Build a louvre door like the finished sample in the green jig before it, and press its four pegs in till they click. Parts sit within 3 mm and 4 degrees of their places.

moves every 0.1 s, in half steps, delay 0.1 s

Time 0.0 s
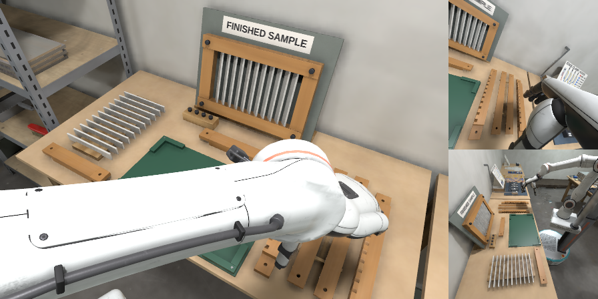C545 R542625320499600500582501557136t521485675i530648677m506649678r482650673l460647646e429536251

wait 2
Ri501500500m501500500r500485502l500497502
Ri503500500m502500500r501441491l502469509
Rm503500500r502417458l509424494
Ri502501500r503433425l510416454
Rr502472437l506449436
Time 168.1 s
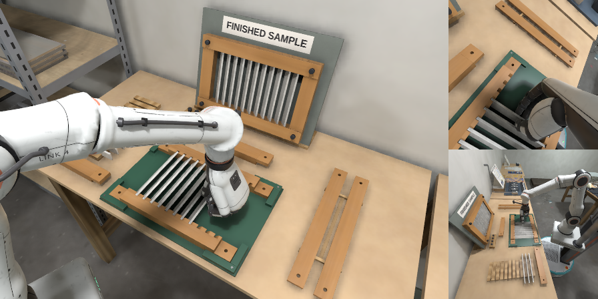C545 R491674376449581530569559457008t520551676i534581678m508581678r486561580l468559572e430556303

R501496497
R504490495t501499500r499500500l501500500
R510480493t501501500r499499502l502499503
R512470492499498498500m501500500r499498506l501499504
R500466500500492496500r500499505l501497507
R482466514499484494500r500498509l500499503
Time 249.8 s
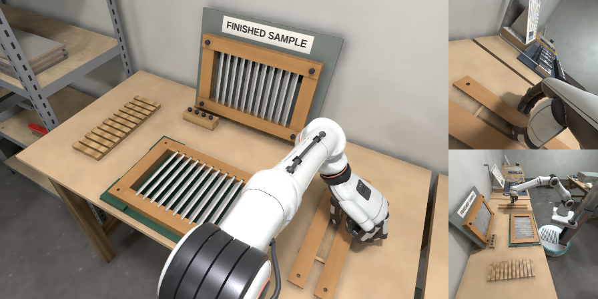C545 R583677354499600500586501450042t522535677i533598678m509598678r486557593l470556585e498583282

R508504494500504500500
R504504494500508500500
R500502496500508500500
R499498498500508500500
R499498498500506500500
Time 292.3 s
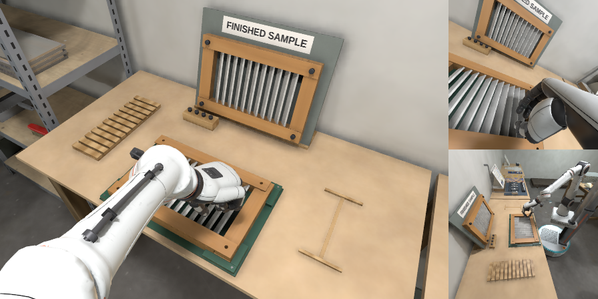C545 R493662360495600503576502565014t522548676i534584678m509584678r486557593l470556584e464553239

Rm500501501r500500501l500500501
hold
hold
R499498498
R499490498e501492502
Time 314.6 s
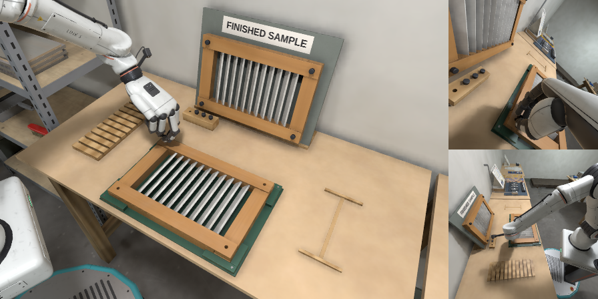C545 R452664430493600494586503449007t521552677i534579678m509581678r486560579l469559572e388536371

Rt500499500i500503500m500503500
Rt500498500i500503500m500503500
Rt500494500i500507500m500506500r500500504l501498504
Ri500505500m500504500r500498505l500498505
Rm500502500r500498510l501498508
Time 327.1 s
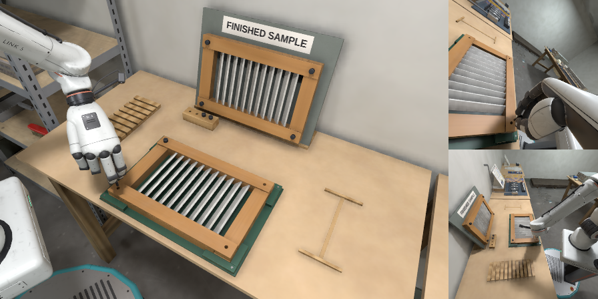C545 R425657383494599491550496413004t522555676i534579678m509580677r485560580l469559572e375523347

hold
hold
hold
hold
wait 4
R498502496507500501500
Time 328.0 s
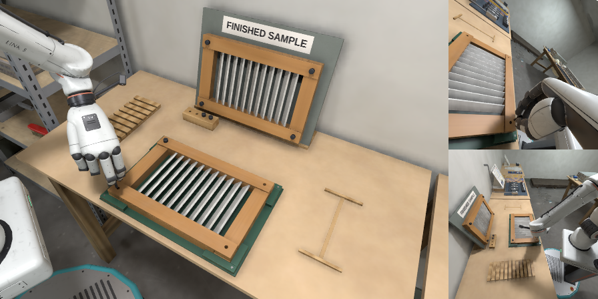C545 R424658383493599490549495413004t522555676i534579678m509580677r485560580l469559572e376523348

R499504494513500500500
R499506494518500500500
R499508494519500502500
R499510494513500500500
R500508496506500499500
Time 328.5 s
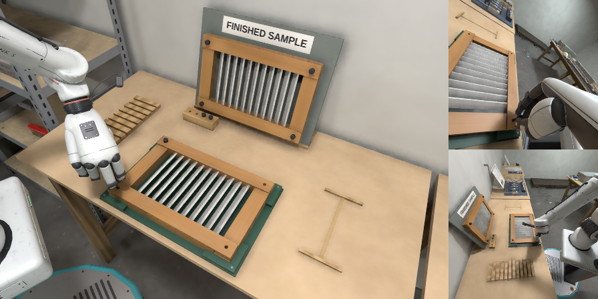C545 R424660383493600504549507413004t522555676i534579678m509580677r485560580l469559572e373521341

R499508498
R500508500
R500506500
R500504500
hold
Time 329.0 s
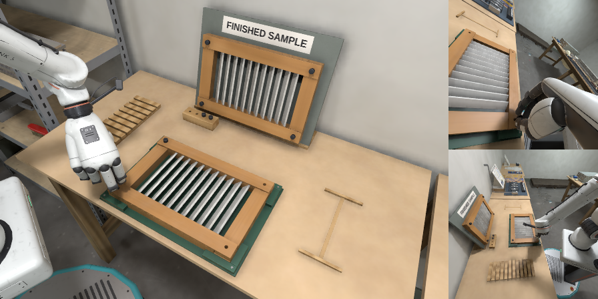C545 R424662383493600505549508413004t522555676i534579678m509580677r485560580l469559572e374521342

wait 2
R501502497
R499506498
R499508498
R499506498
hold
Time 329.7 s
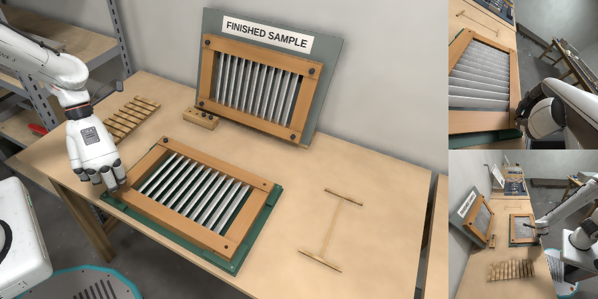C545 R424663383493600505549508413003t522555676i534579678m509580677r485560580l469559572e374522343

hold
Rt500511497i498494498m500495499
Rt500504499i499498499m500498499
Rt500499500i500501500m500501500
Ri500501500
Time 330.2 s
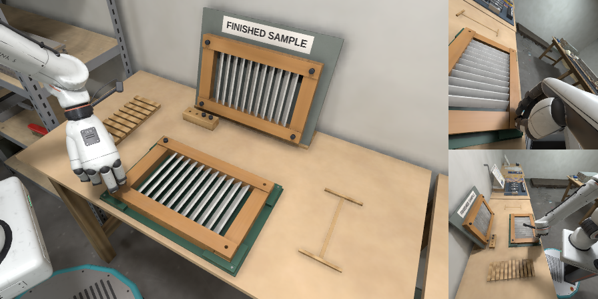C545 R424663383493600505549508413006t522553676i534580678m509580677r485560580l469559572e374522343

Rt500499500i500502500m500502500
Rt500498500i500502500m500503500
Rt500494500i500506500m500506500r500499502l500499502
Rt500494500i500506500m500508501r501496504l500499504
R502500499m500504501r500498508l500498504
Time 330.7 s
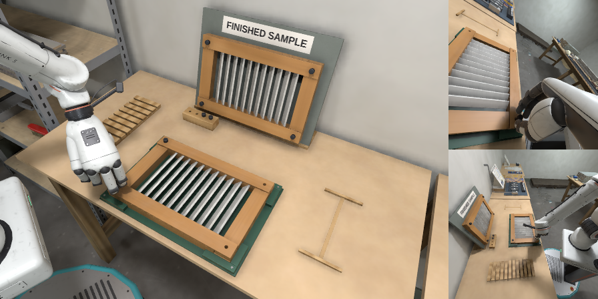C545 R424664383493600505549508413018t522548676i534586678m509587677r486558582l469558574e374522343

Rr500499506l501498508
Rt500499500m500499500r500500504
Rr500500503l500501504
Rr500500503l501500502
Rr500500503
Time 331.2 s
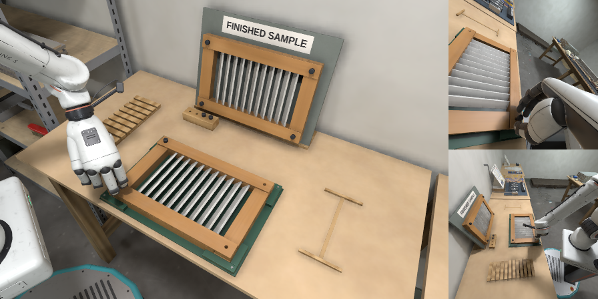C545 R424664383493600505549508413021t522546676i534588678m509588678r486557590l469557583e374522343

Rr500500503l501499501
R499498498r500500503l500499501
R499494498
R499488498
R501482497
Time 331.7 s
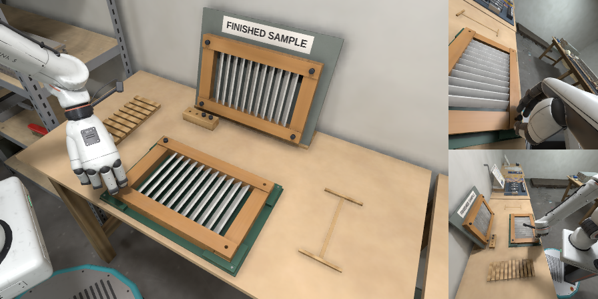C545 R424663383493600505549508413021t522546676i534588678m509588678r486557594l469555584e374521342

R504478494498500501500
R511484486492500502500
R515494481486500503500
R515504481486500503500
R512510487490500503500
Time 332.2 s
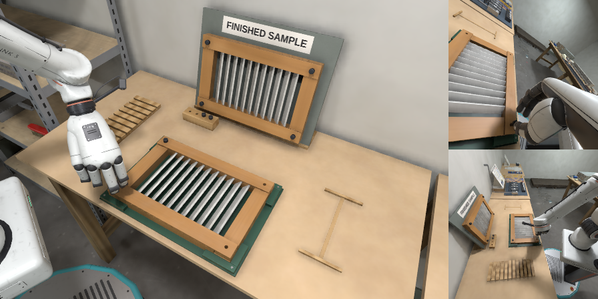C545 R427660379491600497549502413021t522546676i534588678m509588678r486557594l469555584e375522343

R505514493
R501518497
R498518496
R498518496
R500520496
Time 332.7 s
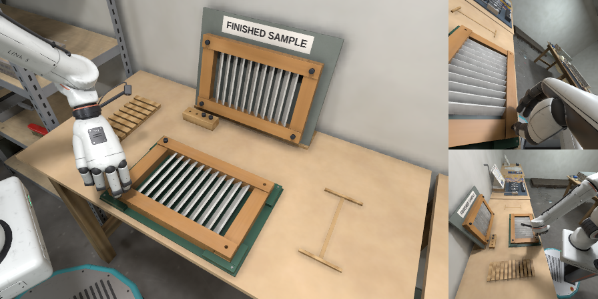C545 R427663379490599496549501413022t521545676i534588678m509588678r486557594l469555584e377523346

R499524494
R497522495
R498522496
R498520496t500501501
R498520492
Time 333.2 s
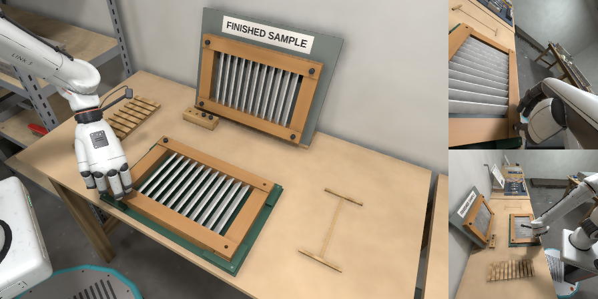C545 R428666379490599497549502413020t519546676i534588678m509588678r486557594l469555584e378523348

R498520492t502499501
Rt503499501
Rt504499501
hold
Rt505499501
R496514493t505498501
R496504493t506498501
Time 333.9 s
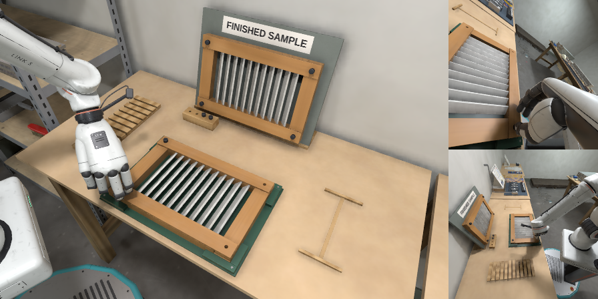C545 R428666379489599497549503413021t520546677i534588678m509588678r486557594l469555584e378523348

R499488494
R501472497
R503468501t499501499
R500476500t497501499
R499488498
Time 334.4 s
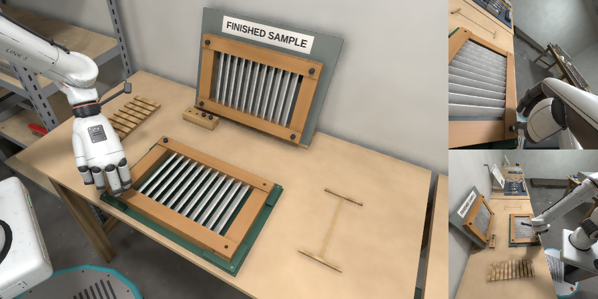C545 R428660379490599495549501413021t523545677i534588678m509588678r486557594l469555584e376522344

Rt498500500
hold
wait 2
R505500511500496500500
R512500523501492497500
R520502544501488497500
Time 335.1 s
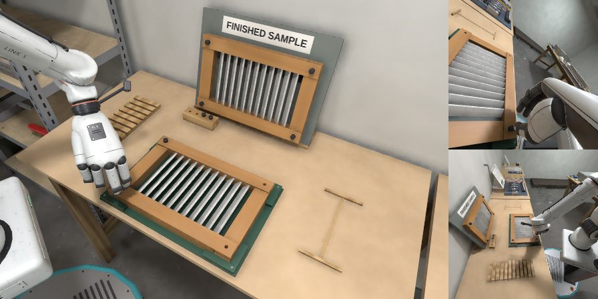C545 R428660380491599495551500414021t521545677i534588678m509588678r486557594l469555584e376523346

R528502560503482496500
R538502579504476495500
R541504589504474495500
R542504591504474495500
R542502591507472496500
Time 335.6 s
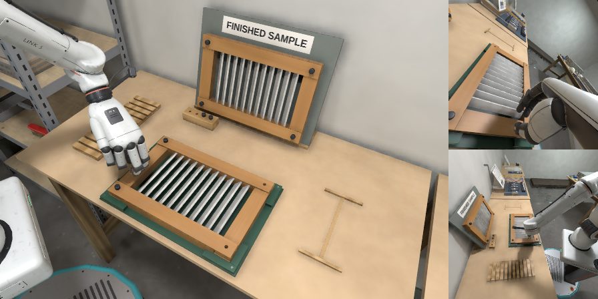C545 R438661400495600495567500425021t521545677i534588678m509588678r486557594l469555584e381527357

R542502591507472496500
R541502589506472495500
R537502582506474495500
R534500570507478496500
R525500548505484497500
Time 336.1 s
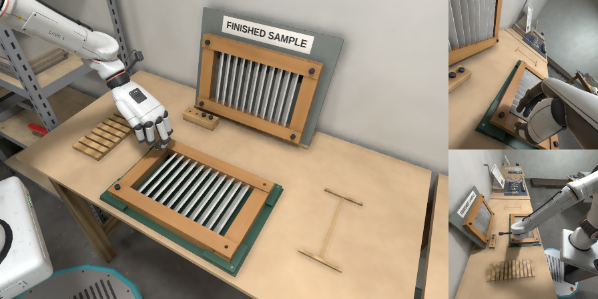C545 R448662424498600497583500444021t521545677i534588678m509588678r486557594l469555584e385533367

R515498530505490497500
R506498512
hold
hold
hold
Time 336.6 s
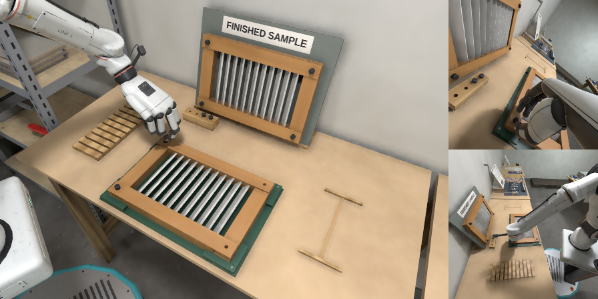C545 R451662430499600500586501449021t521545677i534588678m509588678r486557594l469555584e385534368

hold
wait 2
R499506498
R499514498
R501518497
R501520497
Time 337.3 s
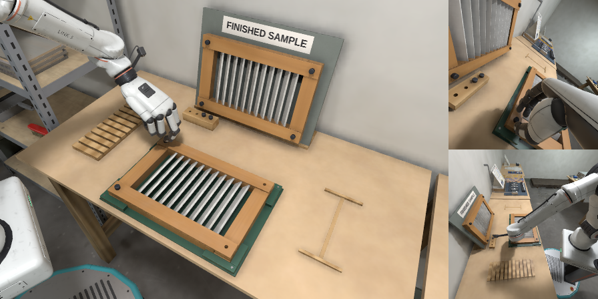C545 R452664430499600500586501449021t521545677i534588678m509588678r486557594l469555584e386535370

R500516496
R499510498
hold
hold
hold
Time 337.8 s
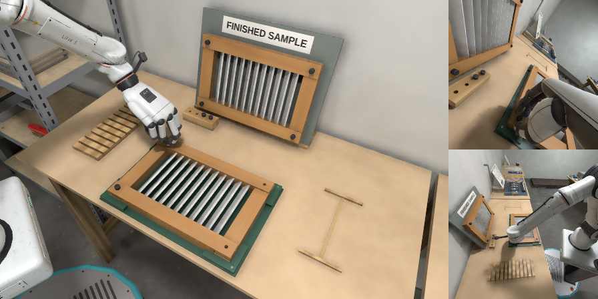C545 R452668430499600500586501449021t521545677i534588678m509588678r486557594l469555584e386536371

R500498496t500505500i499496500m500495500
hold
Rt500505500i500496500m500495500
Rt500504500i500496500m500495500
Rt500504500i500496500m500495500
Rt500504500i500496500m500495500
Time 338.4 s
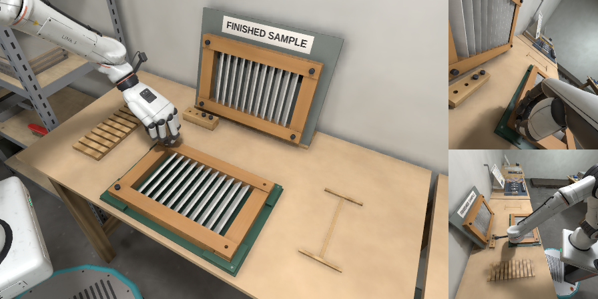C545 R452668430499600500586501449008t522552677i534582678m509580678r486557594l469555584e386536371

Rt500499500i500496500m500500499
Ri500495500m500500499
Rt500503499i499500500m500498499
Rt500509498i499498499m500495499r500501498l501500499
Rt501512497i499496498m500494498r500500496l501501496
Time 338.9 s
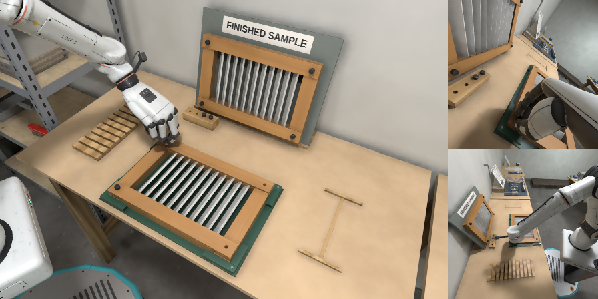C545 R452668430499600500586501449006t522552677i533579678m509579678r486557594l469555584e387536371

Rt501511497i499495498m499494498r500500496
Rt500506498i500497499m499496498r500500496l501501496
R499498498r500500496l500501497
R499496498r500501496l500501497
R499494498i499498499m500497499
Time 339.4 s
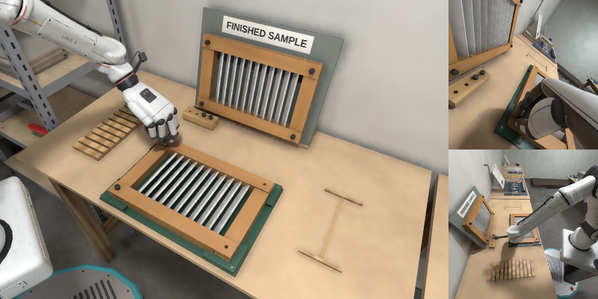C545 R452668430499600500586501449003t522554676i534579678m508578677r486557587l470557578e386536371

R501494497
R501496497r499501500
R501496497t500503499
Rt500504499m500498499r499501499
Rt500504499i500499500r500501497l500501498
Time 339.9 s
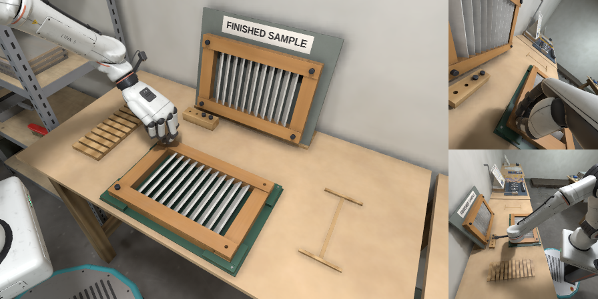C545 R452667430499600500586501449000t522558675i533577677m508576677r486558585l469558577e386535371

Rt500501500l500501497
Rt500501500r500501497
Rr500502498
Rl501500499
R499496498t501500500i500501500m500499500l501500500
R499492498t500495500i500503500m500503500r500499502l501499502
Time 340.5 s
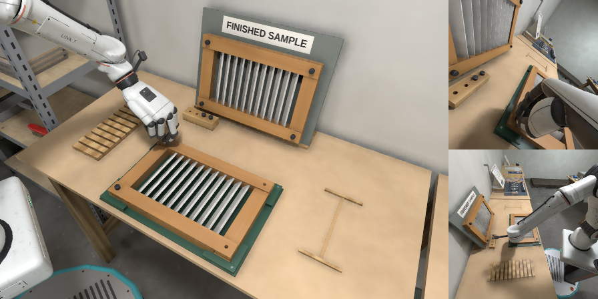C545 R452667430499600500586501449000t522560675i533577677m508575677r486561581l469559574e386535370

R503486501t500490502i500507501m500508501r500497509l501498508
R509480509t499490502i501507501m500509501r500498506l500498506
R521478523498500501500l500499503
R534480541496498502500t500497500r500500503l500500502
R550488558495498503500
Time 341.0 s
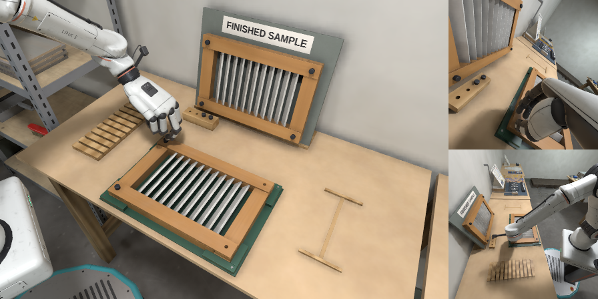C545 R455662434499600499586500449014t521549677i534584678m508585678r486558588l469556580e388537373

R562494574495498503500r500500503l500500502
R569498582495496503500r500500503l500500502
R570498581495496503500
R565498575496496502500r500499502l501499502
R557500568498496501500
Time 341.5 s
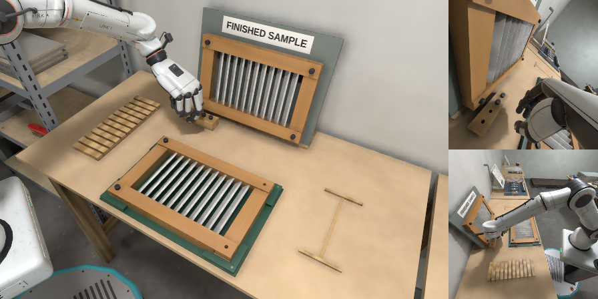C545 R472662455495600492587501452015t521548676i534585678m508585678r486558593l469556584e399557388

R545500553500498500500
R532500536500498500500
R518500518
R507498505
hold
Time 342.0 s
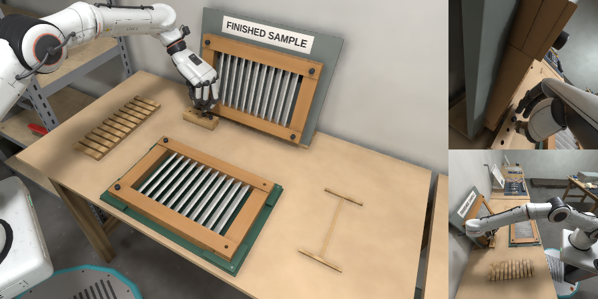C545 R481662465494599490588501453015t521548676i534585678m508585678r486557594l470555585e404571395

hold
hold
hold
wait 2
R500504496
R500508496
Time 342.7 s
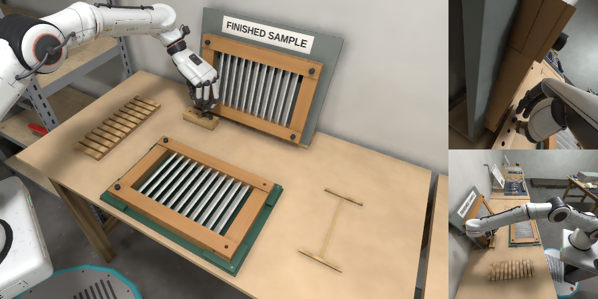C545 R481662466494599491588501453015t521548676i534585678m508585678r486557594l470555585e404571395

R500514496
R501516497
R498518496
R499514498
R499512498
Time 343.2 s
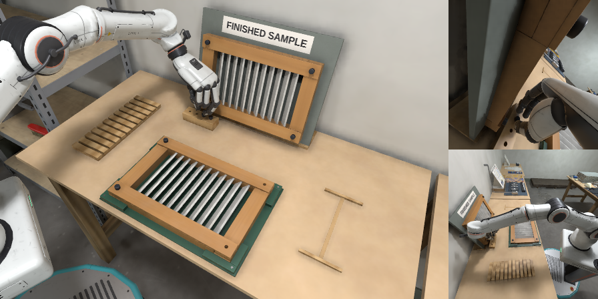C545 R481667465494599491588501453015t521548676i534585678m508585678r486557594l470555585e404572395

R499512498
R498510496
R498506496
hold
hold
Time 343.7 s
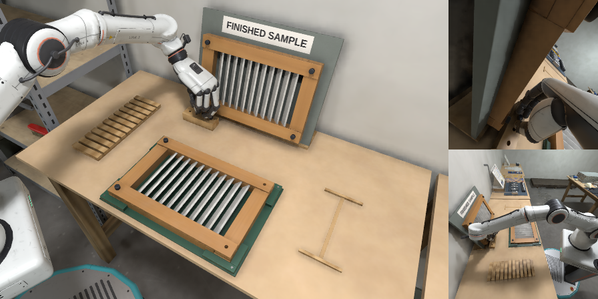C545 R481670465494599491588501453015t521548676i534585678m508585678r486557594l470555585e404573396

R501498497m501500500
hold
hold
hold
Rt500504500i500495500m500495500
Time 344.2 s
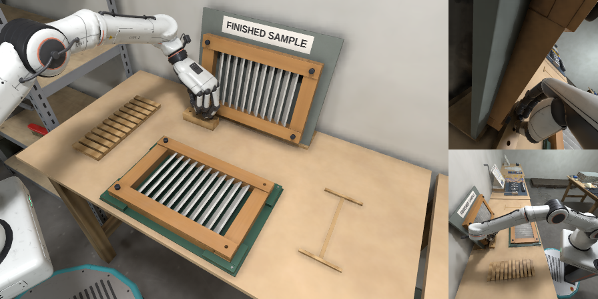C545 R481670465494599491588501453015t521548676i534585678m509584678r486557594l470555585e404573396

hold
Rt500504500i499494500m500495500
Rt500499500i499499500m499500500
Rt500506498i499497498m499497498r500500498l500500499
Rt501513496i499494497m499495497r500500496l501500496
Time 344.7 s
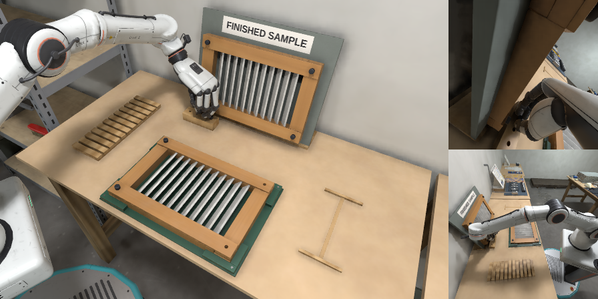C545 R481670465494599491588501453007t521551676i533580678m509580678r486557594l470555585e404573396

Rm500495498r500500496
Rr500500496l501501496
Rr500500496l501501496
R499492498i499494498m500495498r500500496
R499482498t502512496i498493498r500501496l500501497
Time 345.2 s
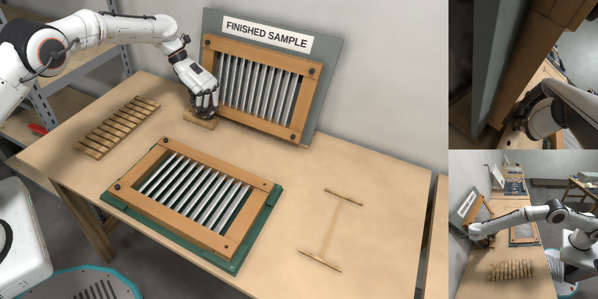C545 R481670465494599491588501453005t521553676i534580678m509579677r486557587l471556578e404573396

R501470497r499501496l500501497
R501458493m500495498r499501496l500501497
R501450484t501513496r500501496l500501497
R503450467i499492497m499494497
R509464442r500502498l500501498
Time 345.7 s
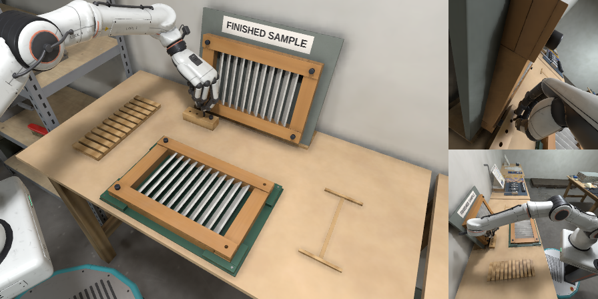C545 R481659462495599491588501453004t521553676i534580678m509579677r486558581l469558573e403566392

R513478419500502500500t501514495l500501499
R514488401t502516495i498492497m500493497r499502499
R514494392497502499500r499502499
R516498386t502515495
R515498389i498491497
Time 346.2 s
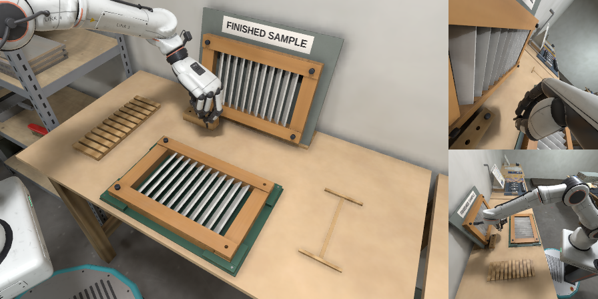C545 R485656437495599491588500452004t521554676i534579678m509578677r486561580l469559572e402547377

R516498386499502498500
R516498386498502496500
R516498391
R516498391497502499500
R517498388497502499500
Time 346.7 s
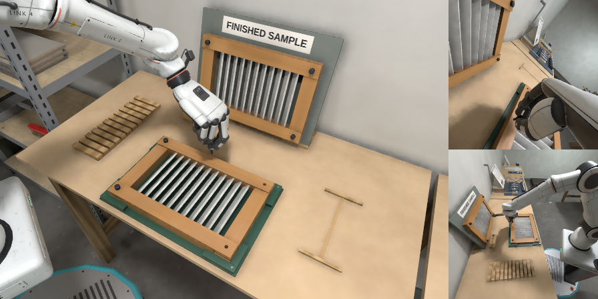C545 R490656407496599491588499452004t521554676i534579678m509578677r486561579l469559572e400536362

R516498386
R515496389496502497500
R517498388
R516498391
R517498388499502498500
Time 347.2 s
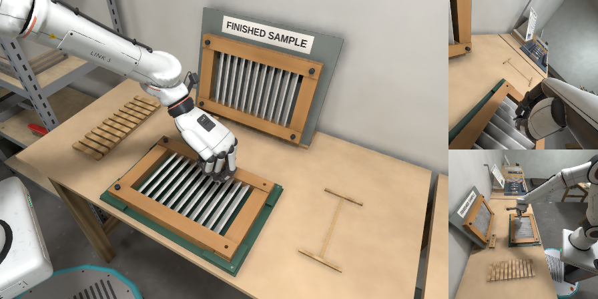C545 R495656377497599490587498451004t521554676i534579678m509578677r486561579l469559572e398529348

R516498391498502496500
R516498391496502497500
R516498391
R514498401498502496500
R512502413
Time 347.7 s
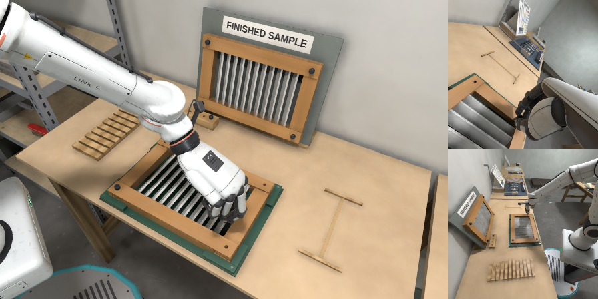C545 R500656348498599490587497450004t521554676i534579678m509578677r486561579l469559572e396526337

R508504437
R506504463m500494498
R503502485
hold
hold
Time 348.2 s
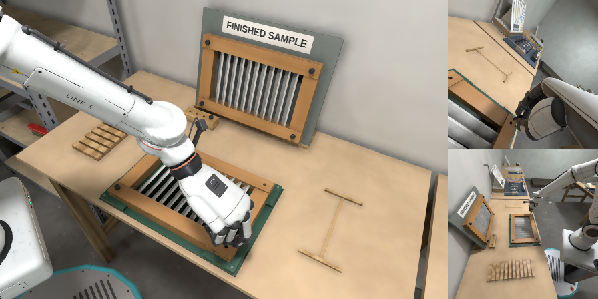C545 R501658338498599489586496450004t521554676i534579678m509578678r486561579l469559572e397526334

R497498499
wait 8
R498500501
hold
hold
hold
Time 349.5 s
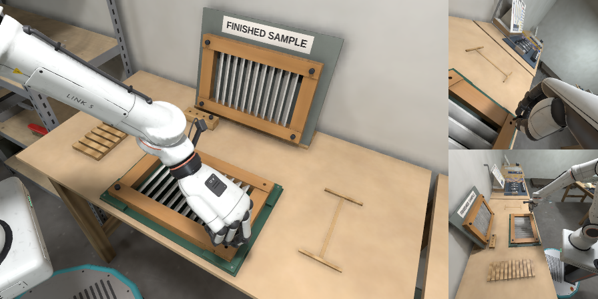C545 R501658338499599489586495450004t521554676i534579678m509578678r486561579l469559572e397526334

R499500498502500504500
R500504496505500509500
R499508494507500514500
R500510496510500515500
R501510497507500510500
